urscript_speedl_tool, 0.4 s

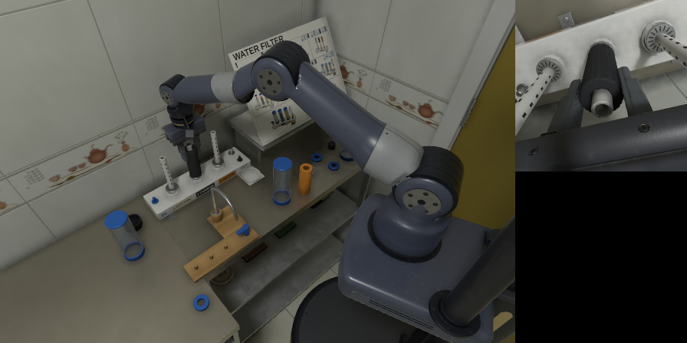R -232 685 770, 0 100 0, -77 0 -63, 39. Base. Camera 1614, -2 71 71, 100 3 0

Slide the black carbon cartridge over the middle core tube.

speedl(in_tool([0.001, 0.000, 0.008, 0.00, 0.00, 0.00]), a=5)
rq_move(185)
set_base([0.000, 0.000, 0.000])
